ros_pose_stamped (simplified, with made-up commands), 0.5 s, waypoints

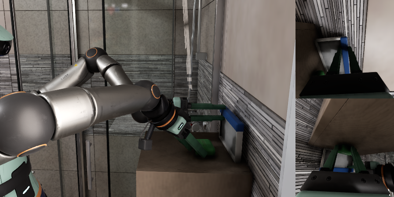R 584 45 22, 56 42 -72, -60 80 0, 40. L 665 152 92, 100 1 0, 0 0 100, 21. Camera 494 -663 319, -5 97 -22, 100 5 0
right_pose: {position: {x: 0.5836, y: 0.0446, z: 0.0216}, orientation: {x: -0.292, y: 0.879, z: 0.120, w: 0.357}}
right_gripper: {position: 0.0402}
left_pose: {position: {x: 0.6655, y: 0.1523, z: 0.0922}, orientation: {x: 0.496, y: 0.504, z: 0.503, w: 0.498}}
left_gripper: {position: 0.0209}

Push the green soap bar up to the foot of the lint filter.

right_pose: {position: {x: 0.6201, y: 0.0667, z: 0.0224}, orientation: {x: -0.291, y: 0.878, z: 0.121, w: 0.359}}
right_gripper: {position: 0.0400}
left_pose: {position: {x: 0.6662, y: 0.1527, z: 0.0916}, orientation: {x: 0.496, y: 0.505, z: 0.501, w: 0.498}}
left_gripper: {position: 0.0110}
